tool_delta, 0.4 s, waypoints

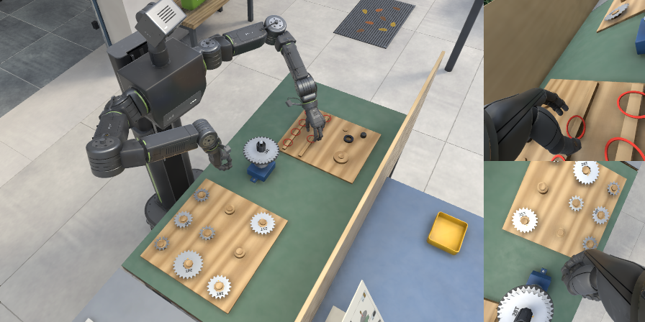R -79 1062 864, 65 57 50, -46 82 -35, 0, tips 18 57 92, 18 69 105, 4 70 105, -8 27 57, -17 28 51. L 240 1212 1104, 1 100 -3, -45 3 89, 49, tips 13 -9 104, 20 -70 105, 5 -70 105, -8 -33 55, -18 -33 50. Base. Camera 1259, -3 78 63, 100 4 0

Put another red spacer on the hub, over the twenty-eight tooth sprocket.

R500500500t499499500m500500500r500500501l501500500 L502499522t500500500i500500500l500500500
